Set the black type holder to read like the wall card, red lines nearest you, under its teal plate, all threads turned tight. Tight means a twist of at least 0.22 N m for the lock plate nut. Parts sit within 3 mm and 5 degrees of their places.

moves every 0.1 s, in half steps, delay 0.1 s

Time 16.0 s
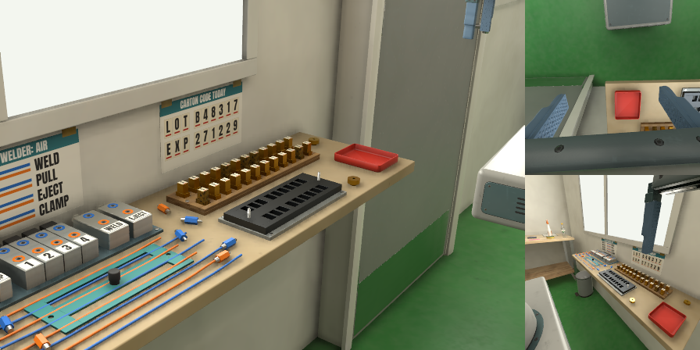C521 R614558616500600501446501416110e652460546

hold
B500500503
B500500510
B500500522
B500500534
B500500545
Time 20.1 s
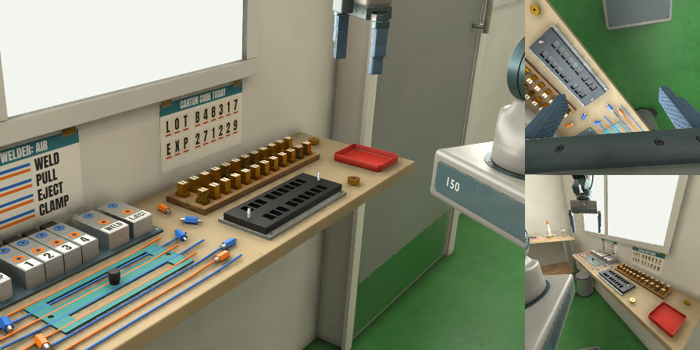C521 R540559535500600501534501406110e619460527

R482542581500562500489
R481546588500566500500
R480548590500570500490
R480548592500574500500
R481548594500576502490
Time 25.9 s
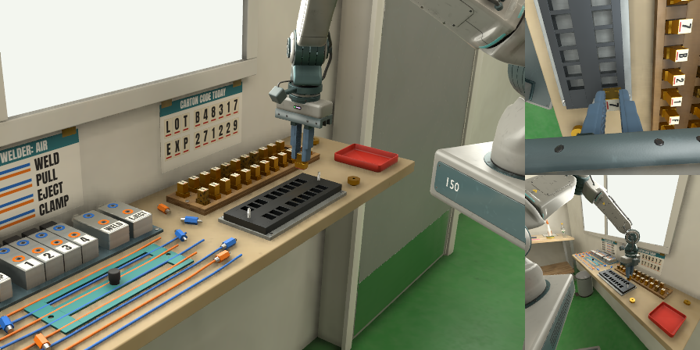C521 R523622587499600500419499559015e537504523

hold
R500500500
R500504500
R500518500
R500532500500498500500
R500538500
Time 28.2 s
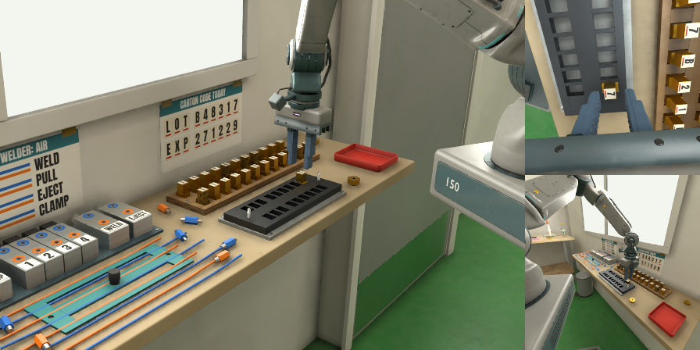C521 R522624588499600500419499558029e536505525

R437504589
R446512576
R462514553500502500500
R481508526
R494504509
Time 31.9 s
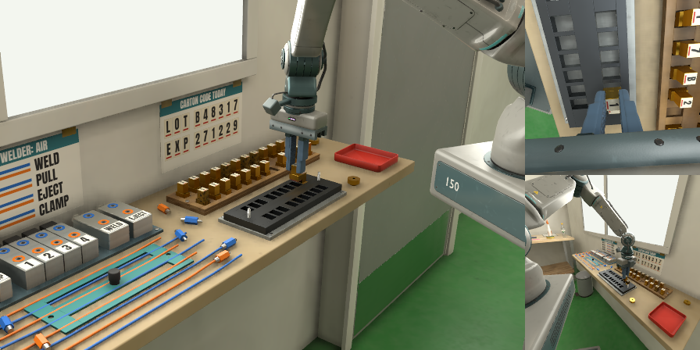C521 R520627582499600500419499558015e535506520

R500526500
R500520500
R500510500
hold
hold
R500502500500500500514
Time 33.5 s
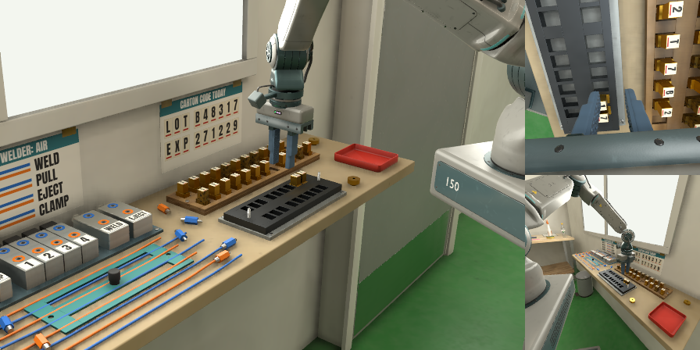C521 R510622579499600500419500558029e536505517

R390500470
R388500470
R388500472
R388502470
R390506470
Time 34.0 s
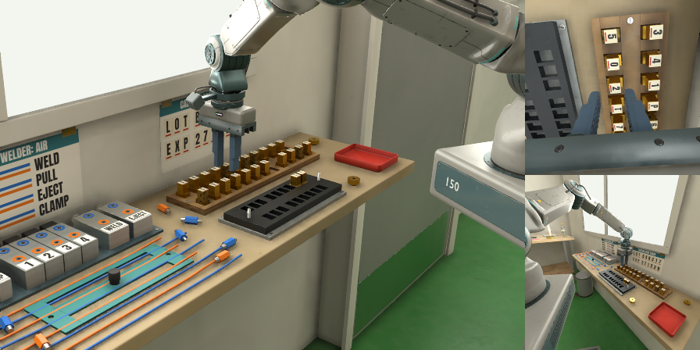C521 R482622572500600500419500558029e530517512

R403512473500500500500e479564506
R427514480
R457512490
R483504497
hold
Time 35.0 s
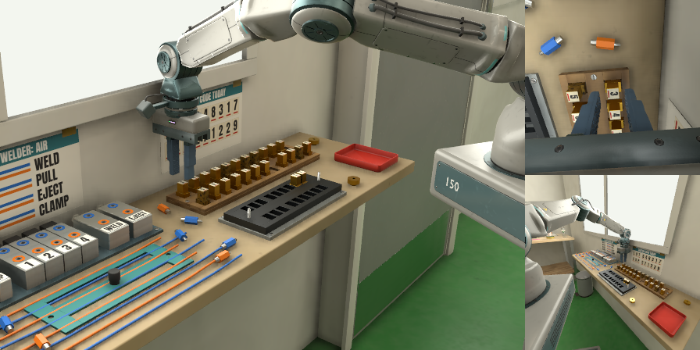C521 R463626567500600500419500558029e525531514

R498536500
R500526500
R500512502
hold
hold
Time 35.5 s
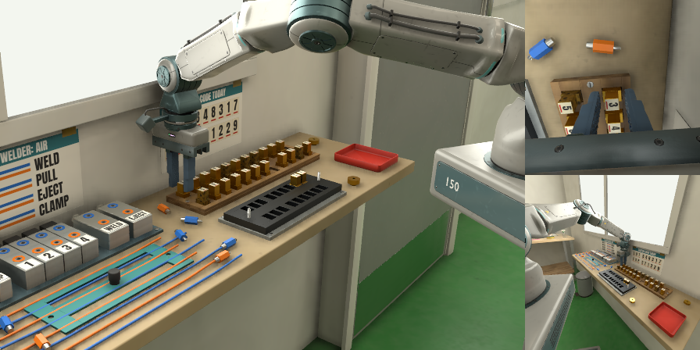C521 R462632567500600500419500558029e524536515

R500500500500500500471
hold
hold
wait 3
R500474500
R506450501
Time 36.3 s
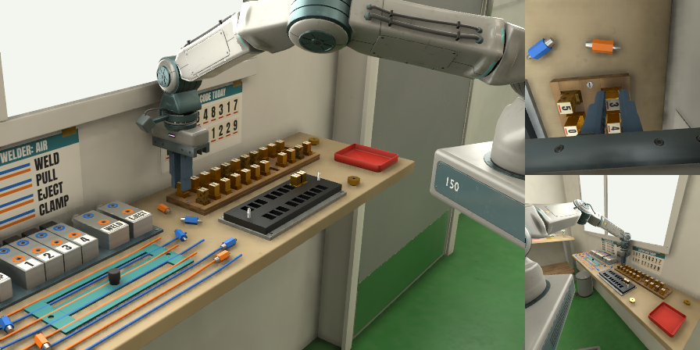C521 R462632567500600500419500558015e524536515

R532444506
R566458513e519440476
R598478521e523436475
R622492526
R634498528
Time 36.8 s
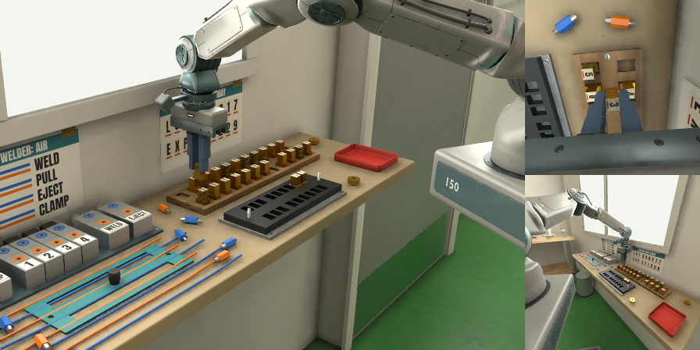C521 R474622569500600500419500558015e528523511

R634500528
R634502528
R628506529e523454522
R605508523e517468521
R571508516e510482518
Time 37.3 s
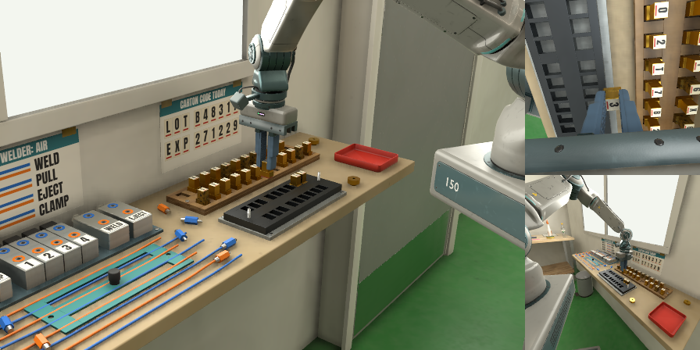C521 R508623576499600500419500558015e535507514

R534506507
hold
hold
R500500500
R500498500
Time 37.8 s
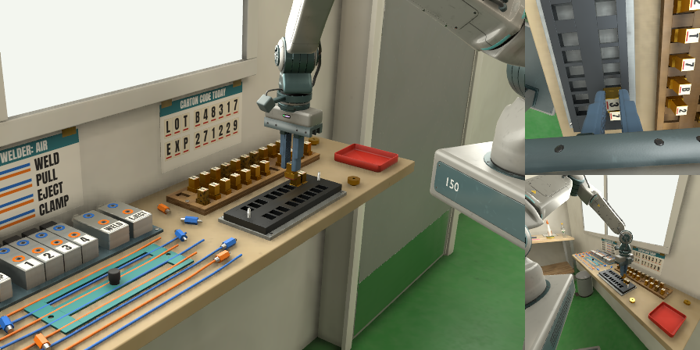C521 R517624578500600500419500558015e536504516

R497494496500500502500
R495494495498500502500
R497510496498500502500
R498530500
R500540500
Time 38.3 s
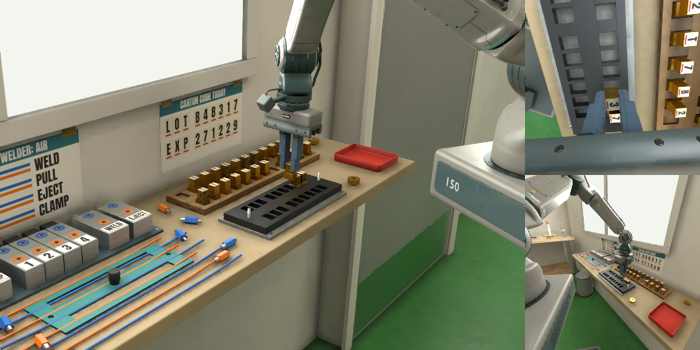C521 R517625578499600499419499558015e536504517

R500534498
R500526498
R500520502
hold
R500504500
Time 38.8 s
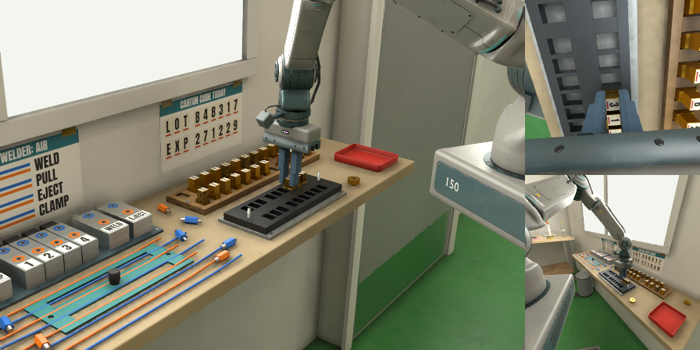C521 R517632577499600499419499558015e534509519

hold
hold
R500504500500500500514
hold
hold
R500498500
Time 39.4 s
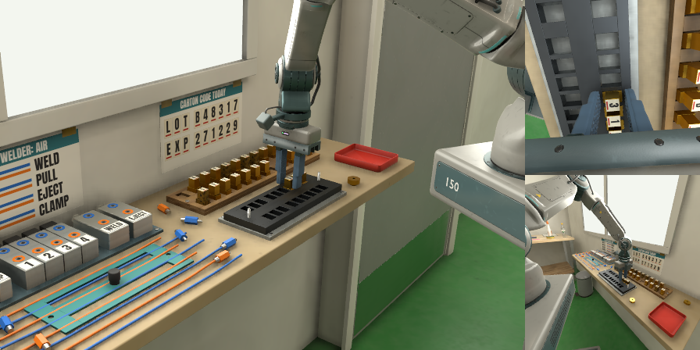C521 R517633578499600499419499558029e533509520

R500484500
R500458500
R500446512
R501454536
R502474567
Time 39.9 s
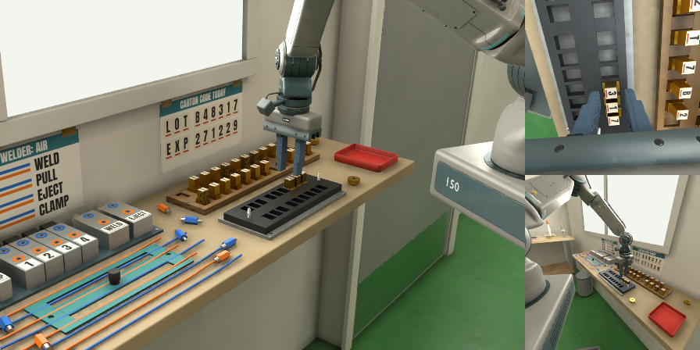C521 R517625579498600499419499558029e536505518

R500488592e488524551
R503496602502500498500e484534562
R503500605e488536570
R503502605e493536577
R501506606e496542578
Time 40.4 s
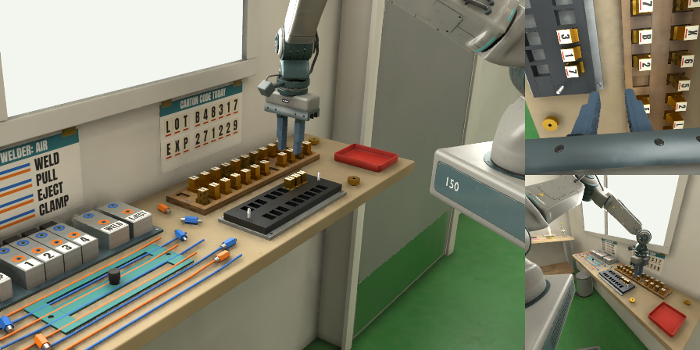C521 R517622603500600500419500558029e534510532

R500510592
R502514569
R502512540
R499506516
R498502502
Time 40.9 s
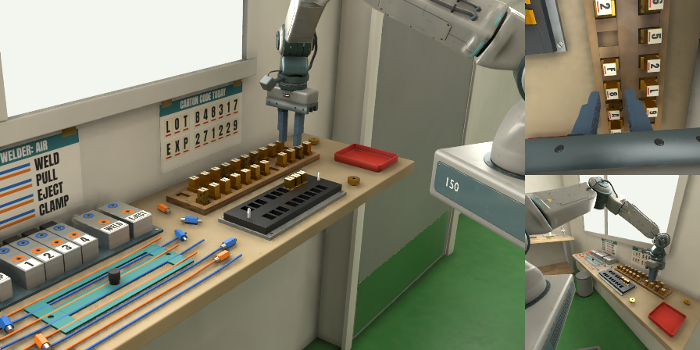C521 R518625621500600500419500558029e534519548

hold
hold
R500518500
R502534500
R502538500
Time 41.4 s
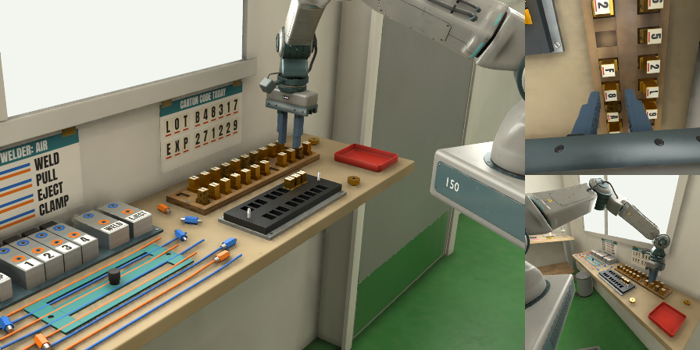C521 R518628621500600500419500558029e534519548

R500524500
R500512500
R500504500
hold
R500500498500500500471
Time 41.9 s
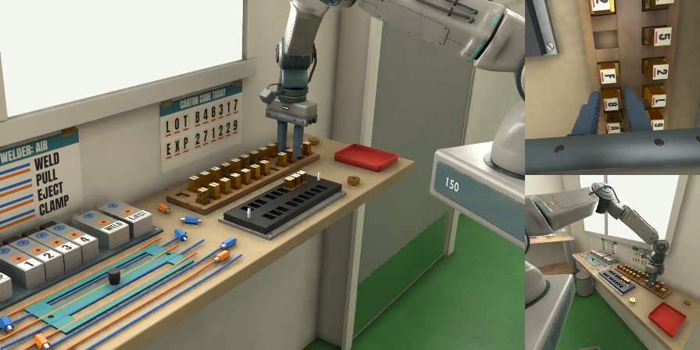C521 R518632621500600500419500558029e533523550

hold
hold
hold
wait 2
R500474500
R501450496
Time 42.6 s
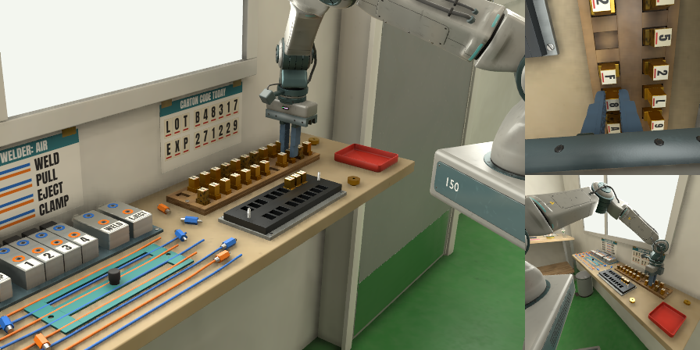C521 R518632621500600500419500558015e533523549

R499444474
R497460444
R492478414e497464425
R493492395
R491500386
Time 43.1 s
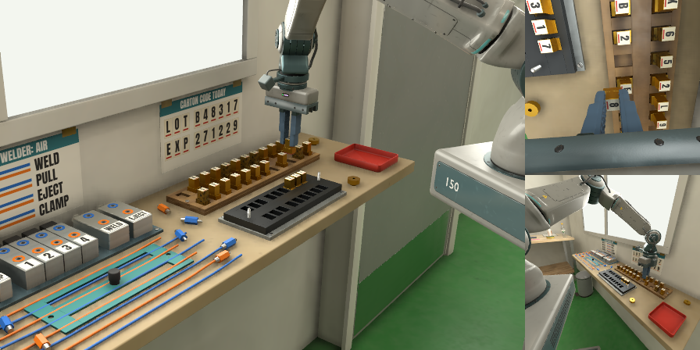C521 R517622608499600500419499558015e534513539

R491500386
R493502385
R492506389
R494508411
R496508442
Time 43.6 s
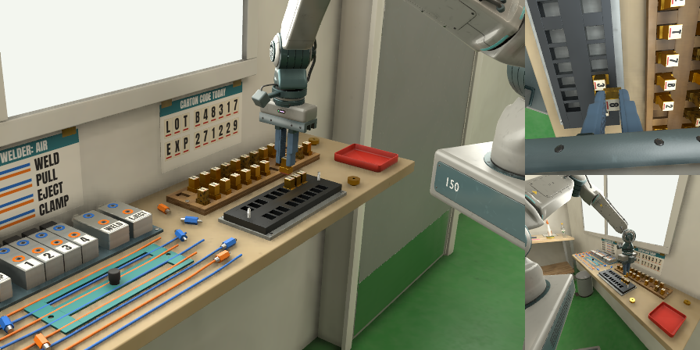C521 R514623579499600500419499558015e536505518

R498506472
R498502490
hold
hold
R500516498496500503500
R499532496493500506500e488516523
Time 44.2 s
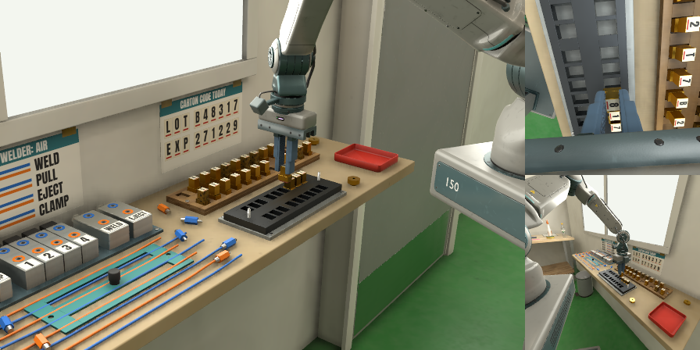C521 R514624574500600500419500558015e537504513

R500538498493500504500
R500532498
R500528500
R500536500
R500534500
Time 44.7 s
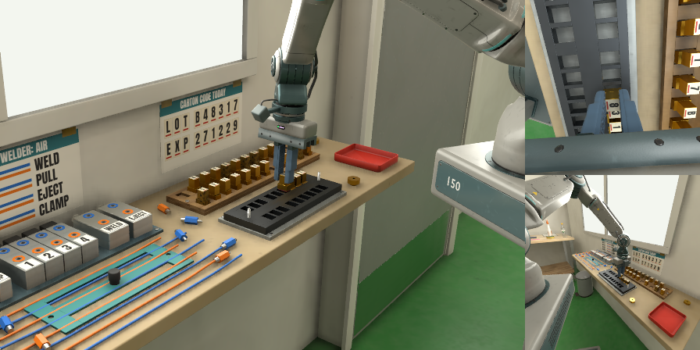C521 R514629573497600496419500558015e534507517

hold
hold
R500488500
R502460500
R500456502
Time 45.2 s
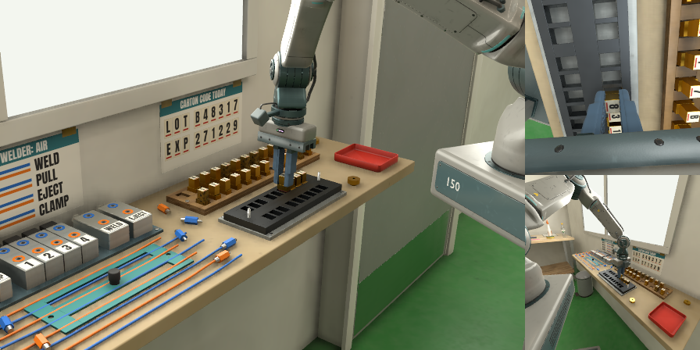C521 R514630573497600496419500558015e534507517

R502476500
hold
hold
R498496498493500506500
R496498499486500511500
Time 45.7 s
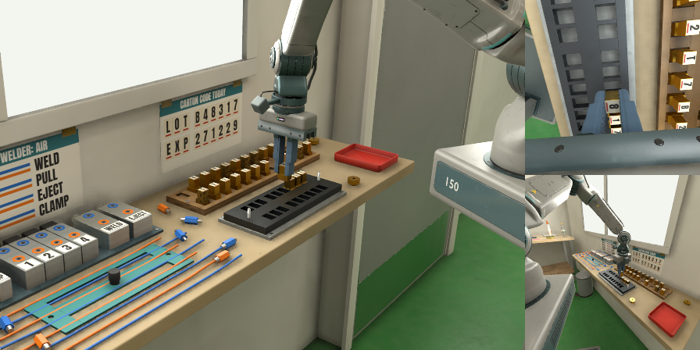C521 R514624573497600496419500558015e537504516

R496514501487500509500
R498532500
R500538498
R500534500
R500526500
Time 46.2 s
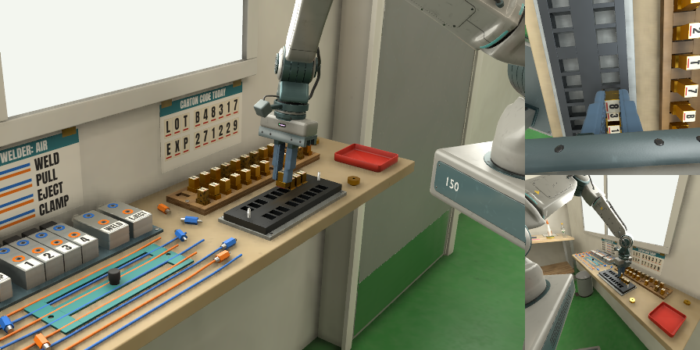C521 R513629573492599489419500558015e536505523

R498522500
hold
hold
hold
R498502502500500500514
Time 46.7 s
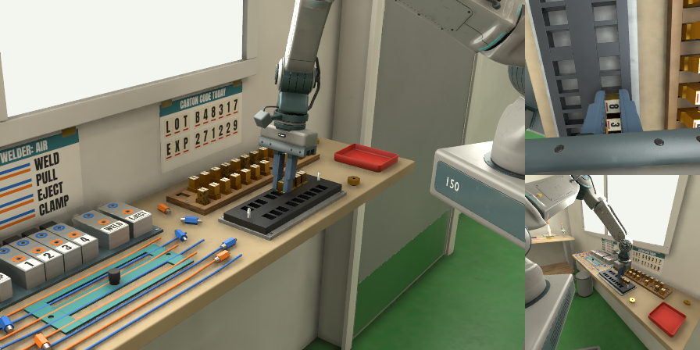C521 R513634573492599489419500558015e534508524

hold
hold
hold
R500496500
R500474500
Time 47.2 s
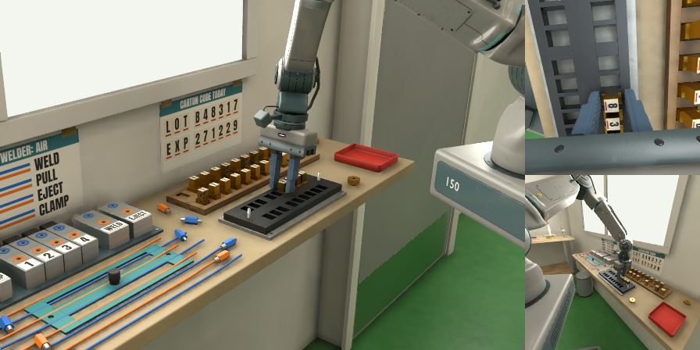C521 R513634573492599489419500558029e534508524

R496448499e518470476
R475442499504500499500
R449454498505500497500
R416476501505500495500
R398492503505500495500
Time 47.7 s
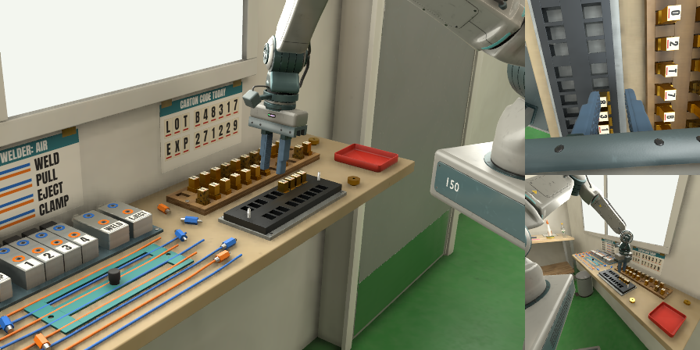C521 R506623573494599492419500558029e536504519

R390500502507500496500
R390500500507500496500
R390504500507500496500
R394508501507500496500e468578503
R414514501505500497500
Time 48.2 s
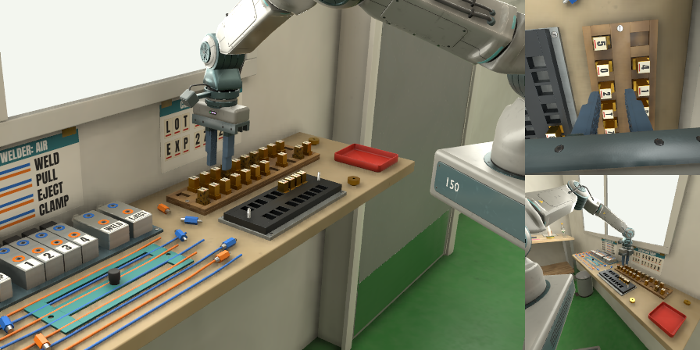C521 R478623573498600497419500558029e529518516

R441514500504500497500
R472508502502500500500
hold
R500500500
hold
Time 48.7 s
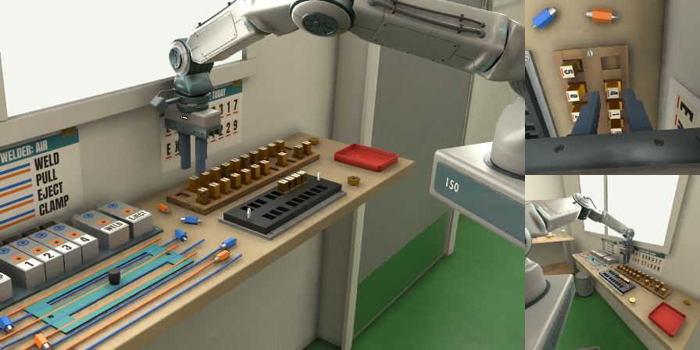C521 R468625574500600500419500558029e525530517

R500504500
R500518500
R500534500
R498536500
R498526500
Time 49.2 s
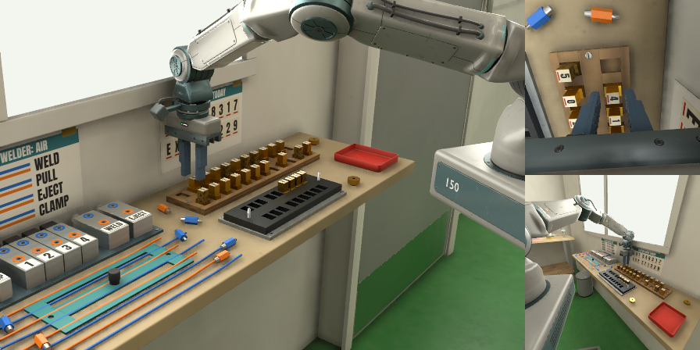C521 R468630574500600500419500558029e525531518

R500512500
hold
hold
R500500500500500500471
hold
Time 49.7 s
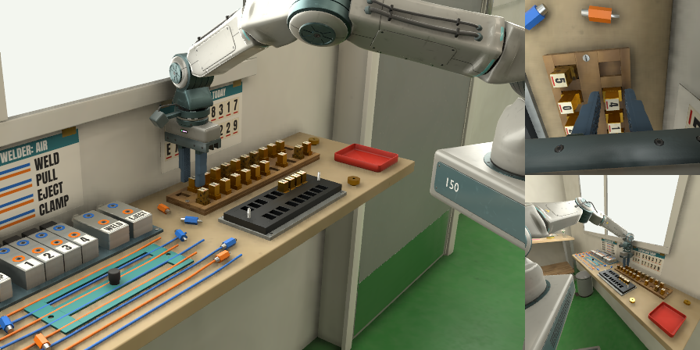C521 R467632574500600500419500558029e524534518

hold
hold
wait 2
R502474500
R506450499
R524444497
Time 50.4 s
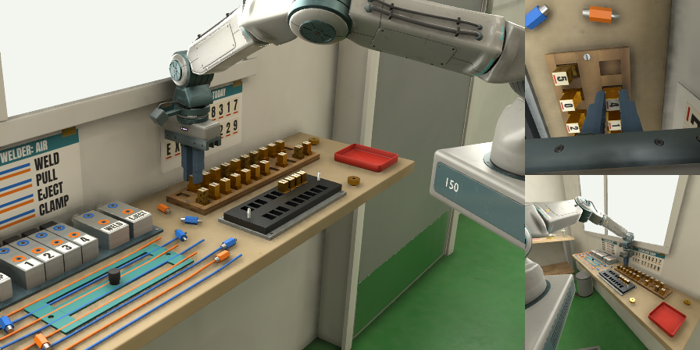C521 R467629574500600500419500558015e524533518

R550460496
R578478492
R596490490e524442467
R604498489
R604502491
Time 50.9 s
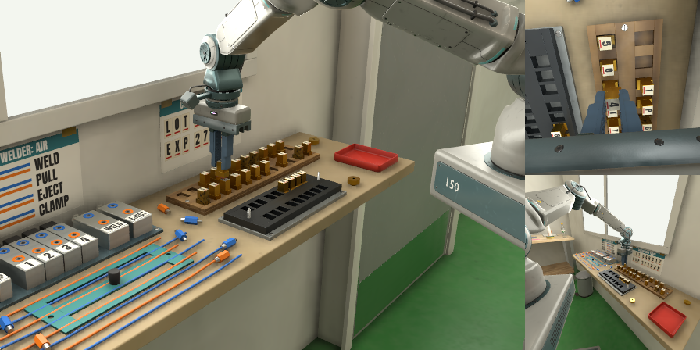C521 R485622572499600500419500558015e529518512

R606504490
R602506491
R580506492
R554508495
R528506496
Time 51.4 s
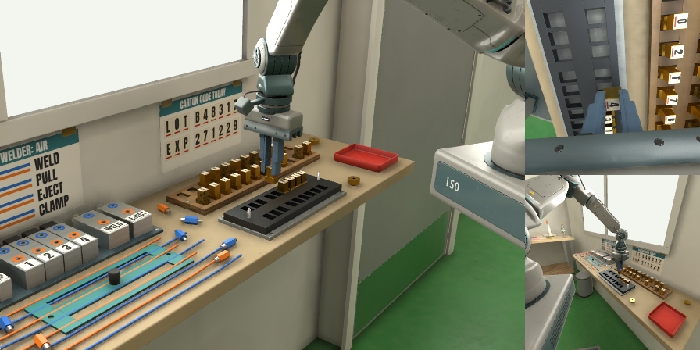C521 R508623570499600500419500558015e536505510

hold
hold
hold
R500516500496500503500
R502530498493500506500e490512522
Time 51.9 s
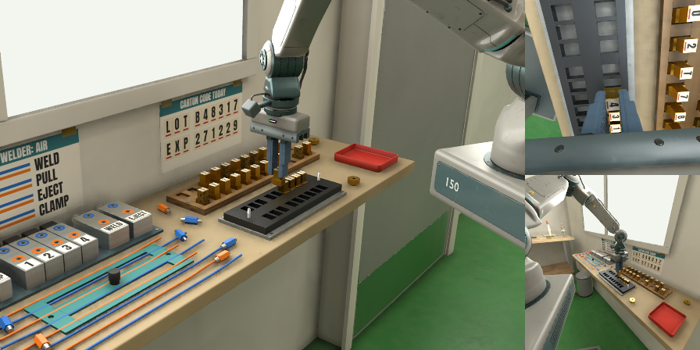C521 R510624569500600500419500558015e537504510

R502536498
R502532498496500503500
R500528498
R500536498
R502534500500500498500
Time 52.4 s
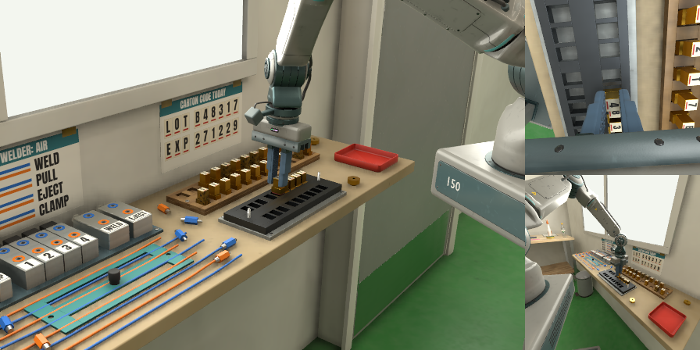C521 R510629569496600496419499558016e535506514

hold
hold
R502488502
R504458501
R502454502
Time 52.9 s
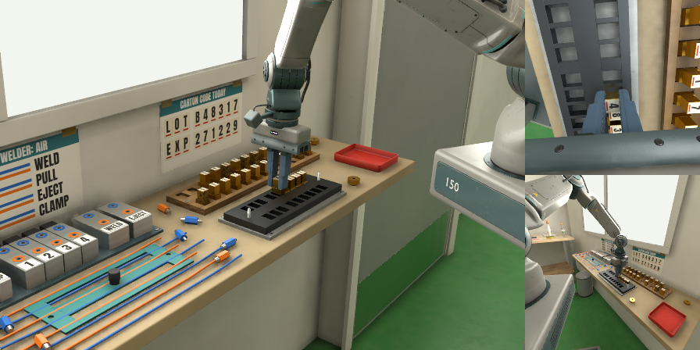C521 R510629569497600496419500558015e535507514

R502476500
hold
hold
R498498498487500509500
R493500497477500517500
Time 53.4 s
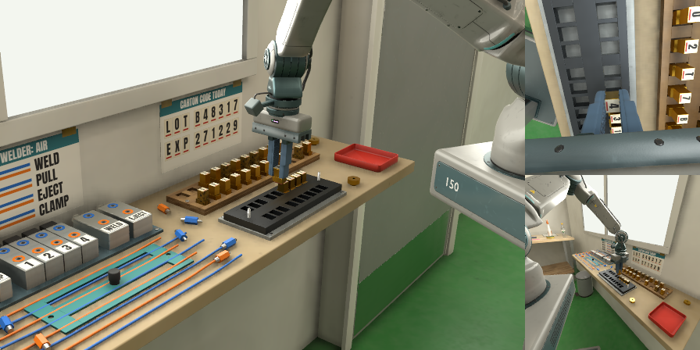C521 R511624569497600496419500558015e537503513

R494516501480500514500
R496532501
R498538498
R500534500
R502526502
